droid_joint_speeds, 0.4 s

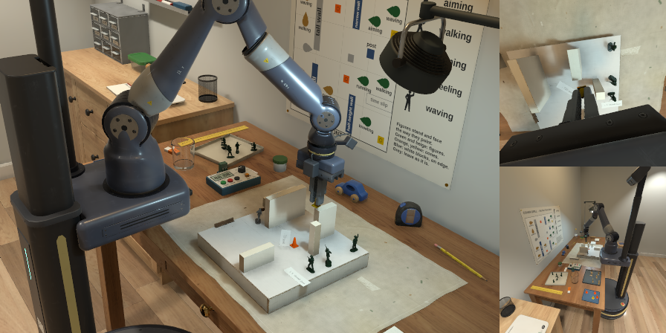R joints 41 44 90 0 47 -48, 399 -296 178, -1 1 -100, 13 -99 -1, 9. Torso joints 566. Base. Camera -451 -1126 861, 54 71 -45, 80 -60 2

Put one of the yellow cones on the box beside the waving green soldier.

[0.22, 0.48, -0.61, -0.01, 0.13, 0.14, 0.93, 0.000, 0.000, 0.000, 0.000]
